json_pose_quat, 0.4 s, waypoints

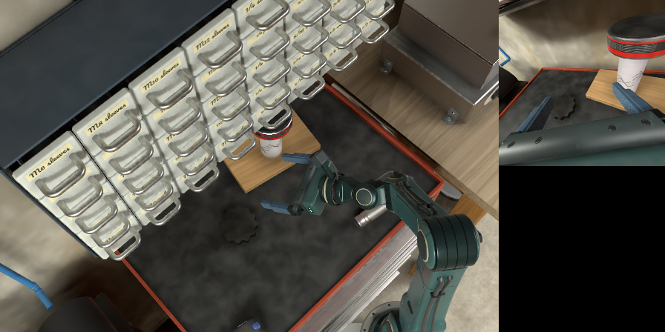R 407 -22 136, 82 38 -44, 41 -91 -3, 110. Camera 23 298 1277, 36 -24 -90, -67 -74 -7
{"arm": {"position": [0.407, -0.022, 0.136], "rotation": [0.122, -0.831, -0.169, -0.515], "gripper": 0.110}}

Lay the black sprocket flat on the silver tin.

{"arm": {"position": [0.409, 0.064, 0.046], "rotation": [0.224, -0.760, -0.334, -0.511]}}
